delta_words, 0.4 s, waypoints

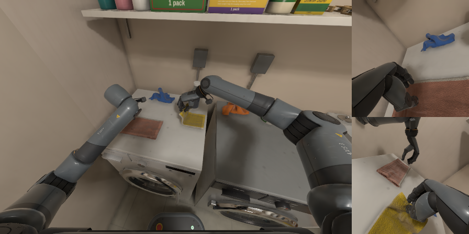R 49 463 505, -12 99 2, -96 -12 25, 0, tips 17 42 121, 25 59 125, 6 59 125, -13 53 121. L -236 455 461, 0 100 -1, 34 -1 -94, 32, tips 16 -23 123, 26 -71 125, 6 -71 124, -15 -71 121. Base. Head 0 46. Camera 1400, 0 72 70, 100 0 0

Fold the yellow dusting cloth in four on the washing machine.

R right 28 up 4 near 7 tipaway 2 tipleft 9 close 1t504524488i498482492m500489495r500500500 L right 0 close 1t500500500i500500499m500500500r500500500 B500500500
